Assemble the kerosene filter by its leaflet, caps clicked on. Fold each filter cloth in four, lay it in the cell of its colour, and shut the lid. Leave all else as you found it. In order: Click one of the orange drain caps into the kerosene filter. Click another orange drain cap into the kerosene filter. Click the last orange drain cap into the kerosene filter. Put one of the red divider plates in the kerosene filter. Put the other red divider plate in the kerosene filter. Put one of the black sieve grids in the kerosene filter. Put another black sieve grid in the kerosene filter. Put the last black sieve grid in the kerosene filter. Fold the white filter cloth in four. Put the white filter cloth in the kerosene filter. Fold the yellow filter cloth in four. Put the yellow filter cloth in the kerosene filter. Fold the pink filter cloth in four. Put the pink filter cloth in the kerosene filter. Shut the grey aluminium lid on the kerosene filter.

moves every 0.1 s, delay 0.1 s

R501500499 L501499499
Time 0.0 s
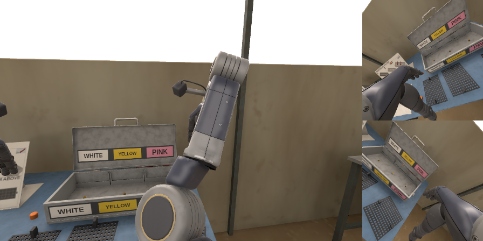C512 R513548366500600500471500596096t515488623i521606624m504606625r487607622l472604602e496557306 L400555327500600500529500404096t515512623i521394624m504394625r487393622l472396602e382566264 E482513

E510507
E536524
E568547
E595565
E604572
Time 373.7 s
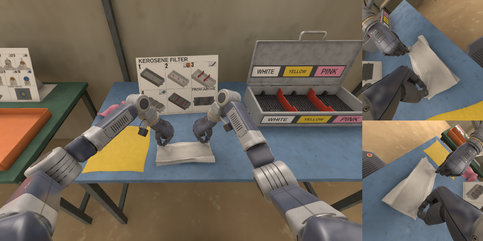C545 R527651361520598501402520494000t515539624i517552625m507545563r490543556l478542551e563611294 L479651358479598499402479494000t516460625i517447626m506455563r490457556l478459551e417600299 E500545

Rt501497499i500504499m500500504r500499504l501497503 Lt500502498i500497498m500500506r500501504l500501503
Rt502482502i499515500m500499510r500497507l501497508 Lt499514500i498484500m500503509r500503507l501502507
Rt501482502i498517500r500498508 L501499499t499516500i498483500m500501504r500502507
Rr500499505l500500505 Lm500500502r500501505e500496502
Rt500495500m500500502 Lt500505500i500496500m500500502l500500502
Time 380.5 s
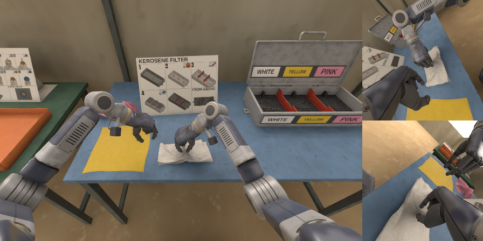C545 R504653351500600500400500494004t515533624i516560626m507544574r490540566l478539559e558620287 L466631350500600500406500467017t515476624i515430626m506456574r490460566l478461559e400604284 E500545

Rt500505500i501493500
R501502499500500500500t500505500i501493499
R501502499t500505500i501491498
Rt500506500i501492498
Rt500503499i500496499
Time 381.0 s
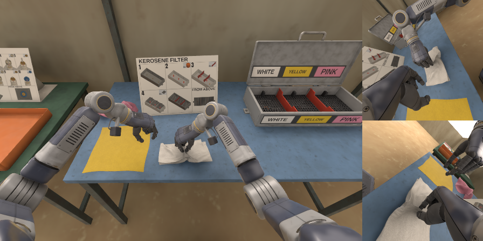C545 R504653351500600500400500494000t515537625i516554626m507544574r490540566l478539559e558620287 L466631350500600500406500467017t515476624i515430626m506456574r490460566l478461559e400604284 E500545

Rt501513495i502486495m500500499r500500499l500500499
Rt502523491i504476490m500500497r500500497l501500497
Rt504529488i506470486
Rm500500497r500500497l501501497
Rt503529487i505472486m500500497r500500497l501501498
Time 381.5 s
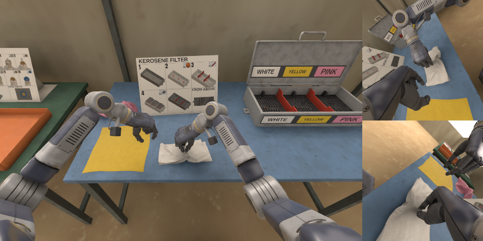C545 R504653351500600500400500494000t515538625i517552626m507544571r490540563l479539557e558620287 L466631350500600500406500467017t515476624i515430626m506456574r490460566l478461559e400604284 E500545

Rm500500497l500500498
Rm500500497r500500497l500500498
Rm500500497l500500498
Rm500500497r500501497l500501498
Rm500500497l500501498
hold
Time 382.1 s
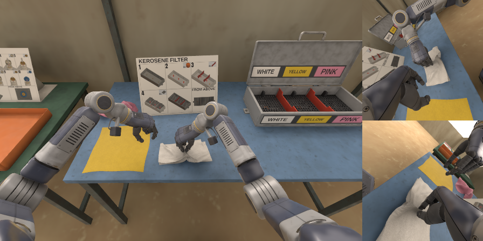C545 R504653351500600500400500494000t515538625i517552626m507544566r490540559l479540553e558620287 L466631350500600500406500467017t515476624i515430626m506456574r490460566l478461559e400604284 E500545

Rm500501498r499501499l500501499
Rl500501499
Rr500501499
Rr500501499
hold
Rr500501499
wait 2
R500500498
R500497498
R501492499
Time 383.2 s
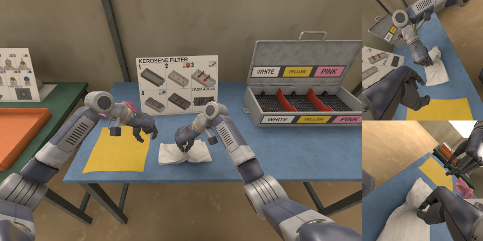C545 R504653351500600500400500494000t515538625i517552626m507545563r490543556l478542551e558620287 L466631350500600500406500467017t515476624i515430626m506456574r490460566l478461559e400604284 E500545

R501487499
R501482499
R501479499501500500500
R501478499502500500500
R501478499503500501500
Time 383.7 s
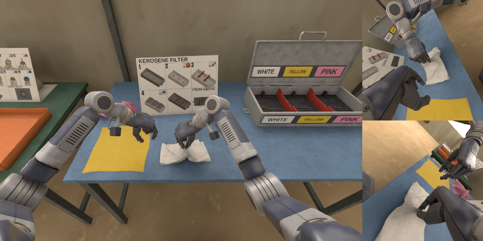C545 R504645351500600501400500494000t515538625i517552626m507545563r490543556l478542551e558618289 L466631350500600500406500467017t515476624i515430626m506456574r490460566l478461559e400604284 E500545

R502478498503500501500
R503477498504500500500
R503477498505500500500
R502478498505500500500
R502478498505500501500
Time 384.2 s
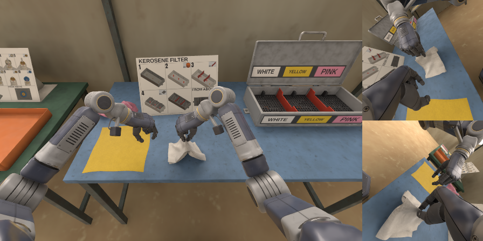C545 R505632351500600509400500494000t515538625i517552626m507545563r490543556l478542551e559617290 L466631350500600500406500467017t515476624i515430626m506456574r490460566l478461559e400604284 E500545

R503478498505500501500
R503478498504500500500
R503479499504500500500
R502482499504500500500
R502486498503500501500
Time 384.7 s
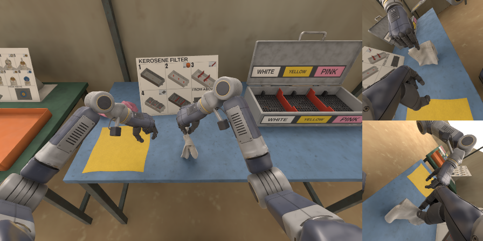C545 R506622351499599517400500494000t515538625i517552626m507545563r490543556l478542551e560615292 L466631350500600500406500467017t515476624i515430626m506456574r490460566l478461559e400604284 E500545

R501490498502500501500
R501494499502500500500
hold
hold
hold
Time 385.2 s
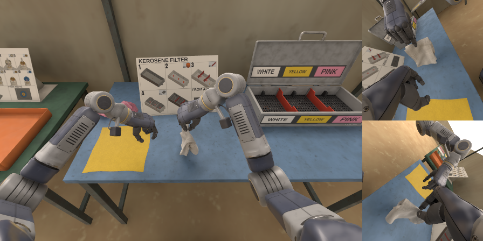C545 R506617351499598521400500494000t515538625i517552626m507545563r490543556l478542551e560614292 L466631350500600500406500467017t515476624i515430626m506456574r490460566l478461559e400604284 E500545

hold
hold
hold
hold
hold
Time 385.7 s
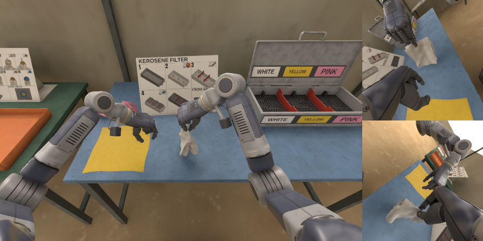C545 R506617351499598521400500494000t515538625i517552626m507545563r490543556l478542551e560614292 L466631350500600500406500467017t515476624i515430626m506456574r490460566l478461559e400604284 E500545

hold
hold
hold
hold
hold
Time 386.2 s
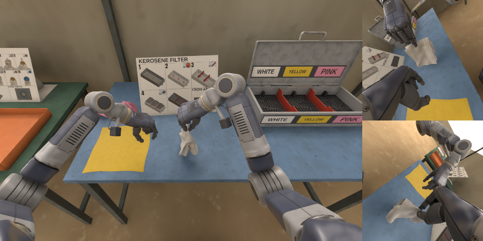C545 R506617351499598521400500494000t515538625i517552626m507545563r490543556l478542551e560614292 L466631350500600500406500467017t515476624i515430626m506456574r490460566l478461559e400604284 E500545

hold
hold
hold
hold
hold
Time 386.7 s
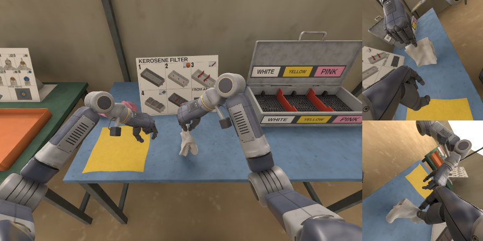C545 R506617351499598521400500494000t515538625i517552626m507545563r490543556l478542551e560614292 L466631350500600500406500467017t515476624i515430626m506456574r490460566l478461559e400604284 E500545

hold
hold
hold
hold
hold
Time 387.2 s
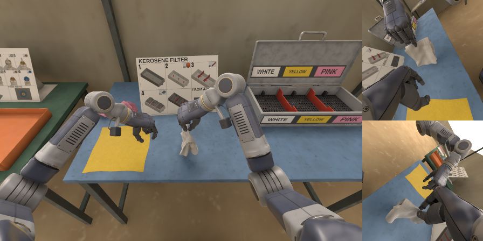C545 R506617351499598521400500494000t515538625i517552626m507545563r490543556l478542551e560614292 L466631350500600500406500467017t515476624i515430626m506456574r490460566l478461559e400604284 E500545

hold
hold
hold
hold
hold
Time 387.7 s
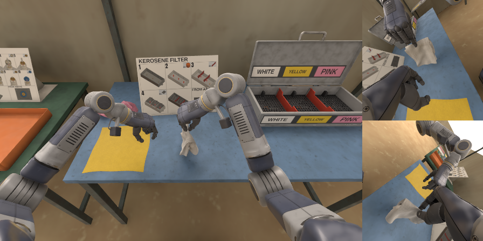C545 R506617351499598521400500494000t515538625i517552626m507545563r490543556l478542551e560614292 L466631350500600500406500467017t515476624i515430626m506456574r490460566l478461559e400604284 E500545

hold
hold
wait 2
L500499499
R500497499 L498498498
R500494499 L494495496500499500500
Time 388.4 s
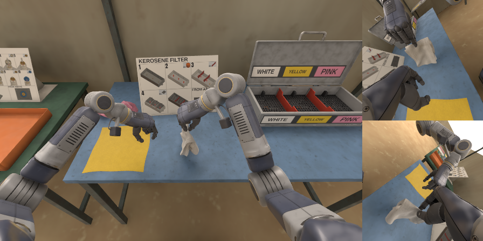C545 R506617351499598521400500494000t515538625i517552626m507545563r490543556l478542551e560614292 L466631350500600500406500467017t515476624i515430626m506456574r490460566l478461559e400604284 E500545

R499490499 L488492492
R498486500 L483489489500498500500
R497482500500501500500 L476485486500498500500
R497479500500502500500 L472482484500497500500
R497477500 L470481483500497500500
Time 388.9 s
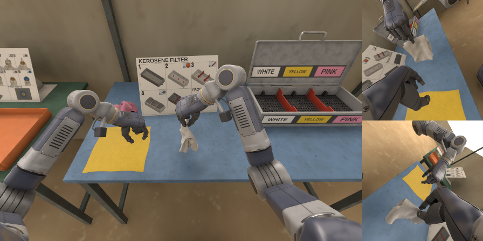C545 R505610351499598521400500495000t515538625i517552626m507545563r490543556l478542551e560611295 L456626345500600500407500464017t515476624i515430626m506456574r490460566l478461559e396604279 E500545

R498477501500501500500 L470481483500497500500e485494483
R498480501 L475483485500498500500e486493486
R498485500500501500500e501489508 L480487488500498500500
R499490499 L487491492
R501493500 L493494495
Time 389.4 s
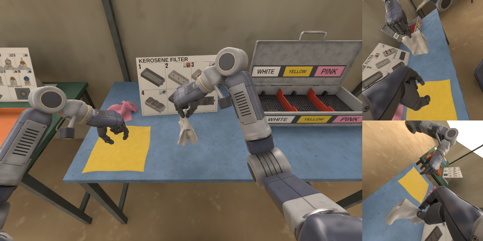C545 R504600352499598521400500497000t515538625i517552626m507545563r490543556l478542551e559604301 L443617339500600501409500459017t515476624i515430626m506456574r490460566l478461559e388602270 E500545

L498497497
hold
hold
hold
hold
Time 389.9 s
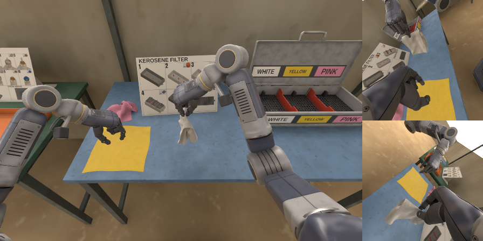C545 R504599352499598521400500497000t515538625i517552626m507545563r490543556l478542551e559603302 L441616338500600500409500459017t515476624i515430626m506456574r490460566l478461559e388602269 E500545

hold
R502499498
hold
R501499499
hold
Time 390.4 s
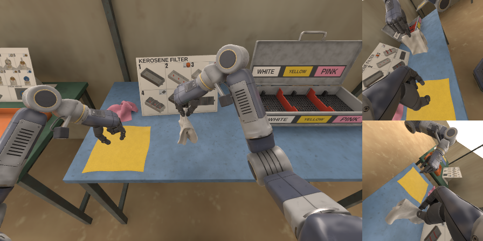C545 R504599352499598521400500497000t515538625i517552626m507545563r490543556l478542551e559603301 L441616338500600500409500459017t515476624i515430626m506456574r490460566l478461559e388602269 E500545

hold
hold
hold
hold
hold
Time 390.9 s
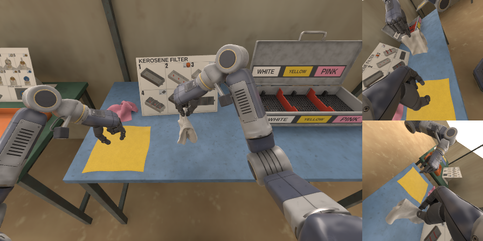C545 R504599352499598521400500497000t515538625i517552626m507545563r490543556l478542551e559603302 L441616338500600500409500459017t515476624i515430626m506456574r490460566l478461559e388602269 E500545

hold
hold
hold
hold
hold
hold
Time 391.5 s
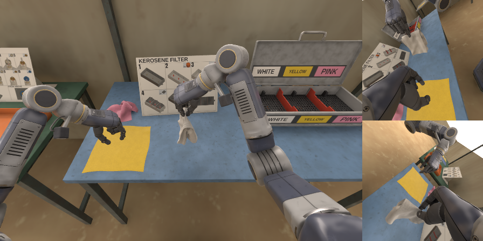C545 R504599352499598521400500497000t515538625i517552626m507545563r490543556l478542551e559603302 L441616338500600500409500459017t515476624i515430626m506456574r490460566l478461559e388602269 E500545

hold
hold
hold
hold
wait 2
B501499500
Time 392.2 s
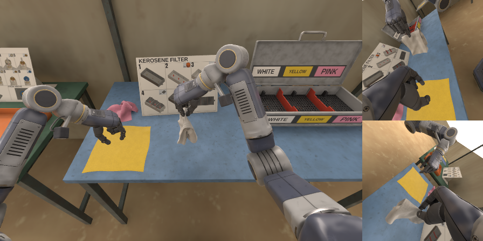C545 R504599352499598521400500497000t515538625i517552626m507545563r490543556l478542551e559603302 L441616338500600500409500459017t515476624i515430626m506456574r490460566l478461559e388602269 E500545

B503493500
B506484500
B510474501
B513466501
B516459500
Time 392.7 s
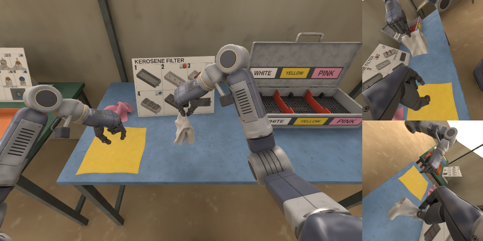C545 R505599352500598521400500497000t515538625i517552626m507545563r490543556l478542551e559603301 L442616338500600500409501459017t515476624i515430626m506456574r490460566l478461559e387602269 E500545

B518453500
B521448501
L501500499500499500500 B522443501
B523440501
L502499499 B524437501
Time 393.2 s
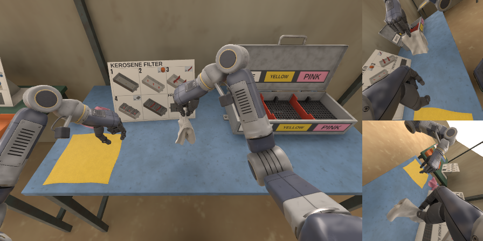C545 R504599352500598521400500497000t515538625i517552626m507545563r490543556l478542551e556603300 L442616338500600500409500459017t515476624i515430626m506456574r490460566l478461559e385602268 E500545

B525436501
B525436501
B525438501
B524440501
B522444501
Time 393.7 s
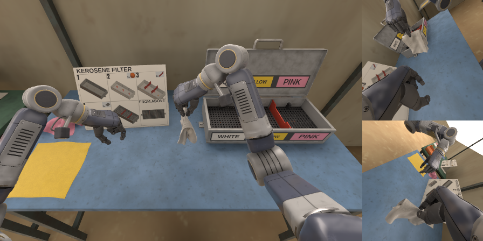C545 R504599352499598521400500497000t515538625i517552626m507545563r490543556l478542551e555603300 L441616338500600500409500458017t515476624i515430626m506456574r490460566l478461559e384602268 E500545

B520448501
B518454500
B515461500
B512468500
B509476501
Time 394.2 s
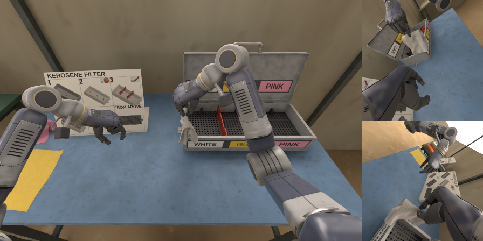C545 R503599352499598521400500497000t515538625i517552626m507545563r490543556l478542551e556603301 L441616337500600500409500458017t515476624i515430626m506456574r490460566l478461559e385602268 E500545

L498500498500500500500 B506485501
B503493500
hold
hold
hold
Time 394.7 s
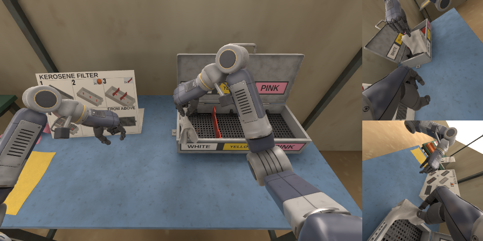C545 R504599352499598521400500497000t515538625i517552626m507545563r490543556l478542551e559603301 L441616337500600500409500458017t515476624i515430626m506456574r490460566l478461559e387602269 E500545

hold
hold
hold
hold
hold
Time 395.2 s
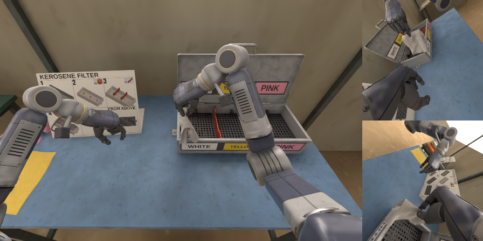C545 R504599352499598521400500497000t515538625i517552626m507545563r490543556l478542551e559603301 L441616338500600500409500458017t515476624i515430626m506456574r490460566l478461559e387602269 E500545

hold
hold
hold
hold
hold
